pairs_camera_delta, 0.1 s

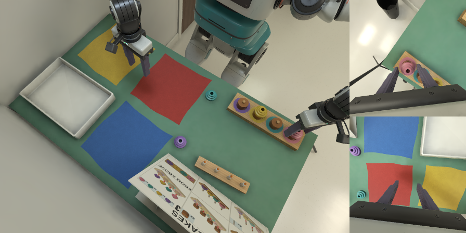R -131 -183 795, -1 36 93, -77 -60 23, 64. L 447 54 784, -1 37 93, -98 16 -7, 64. Base. Camera 1590, 0 -37 -93

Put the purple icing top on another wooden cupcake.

R: position x=+0 y=+0 z=+1 | L: position x=+0 y=+0 z=+0 rotation rx=+0.0 ry=+0.1 rz=+0.0 | base forward=+0 left=+0 turn_left=+0.0
